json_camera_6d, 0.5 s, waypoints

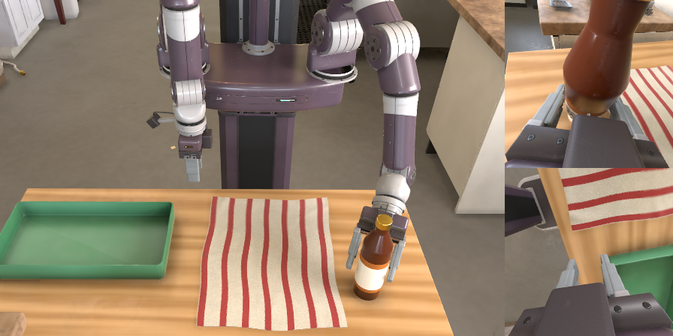R -140 6 1144, -1 77 63, -2 63 -77, 39. L 242 207 971, -35 88 -31, -92 -25 31, 73. Base. Camera 1705, 1 -78 -63
{"right": {"position": [-0.140, 0.006, 1.144], "rotation": [1.000, 0.025, -0.010, -0.024, 0.634, -0.773], "gripper": 0.039}, "left": {"position": [0.242, 0.207, 0.971], "rotation": [-0.196, -0.392, -0.899, -0.916, -0.253, 0.310], "gripper": 0.073}, "base": [0.000, 0.000, 0.000]}

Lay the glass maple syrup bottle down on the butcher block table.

{"right": {"position": [-0.139, 0.007, 1.143], "rotation": [1.000, 0.026, -0.009, -0.023, 0.634, -0.773], "gripper": 0.039}, "left": {"position": [0.242, 0.194, 0.959], "rotation": [-0.203, -0.390, -0.898, -0.914, -0.255, 0.317], "gripper": 0.051}, "base": [0.000, 0.000, 0.000]}
